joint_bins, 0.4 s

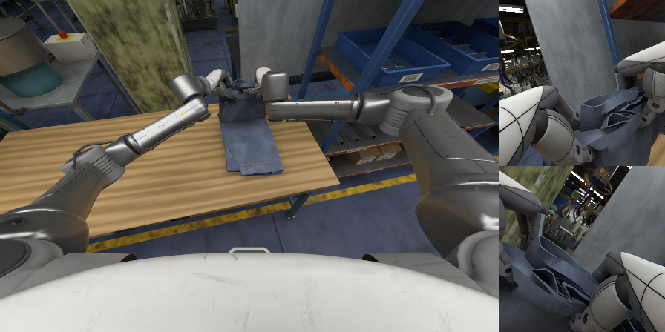R joints 71 40 -82 98 12 -63 94, 775 -35 267, 42 9 -90, 90 8 42, 10, tips 15 28 135, 26 54 136, 7 55 137, -11 52 131. L joints 45 38 -47 98 23 -37 61, 772 69 268, 33 -49 -81, -87 18 -47, 8, tips 15 -30 136, 26 -53 135, 8 -55 137, -11 -52 132. Torso joints 809. Base. Head 0 57. Camera 128 0 693, 54 0 -84, 0 -100 0

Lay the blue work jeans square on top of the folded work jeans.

117 132 123 139 106 127 137 0 128 128 128 128 128 128 128 128 128 128 128 128 110 121 132 138 100 125 133 0 128 128 128 128 128 128 128 128 128 128 128 128 128 128 128 128 128 128
